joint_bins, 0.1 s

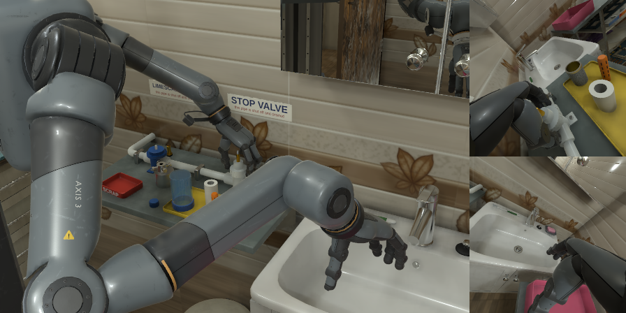R joints -32 35 15 131 38 -63 4, 389 -425 215, 0 1 -100, 100 0 0, 96, tips 17 -13 122, 29 106 123, 6 107 125, -18 107 121. L joints 48 52 -77 81 100 -29 -46, 570 185 66, 1 1 -100, -41 91 0, 54, tips 17 -11 124, 27 -82 125, 6 -82 124, -13 -40 66. Torso joints 910. Base. Camera -158 -917 819, 48 74 -48, 82 -57 -5

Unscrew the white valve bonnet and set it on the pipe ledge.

128 128 128 128 128 128 128 255 128 128 128 128 128 128 128 128 128 128 128 128 130 117 137 108 138 101 90 143 128 128 128 128 128 128 128 128 128 128 128 128 128 128 128 128
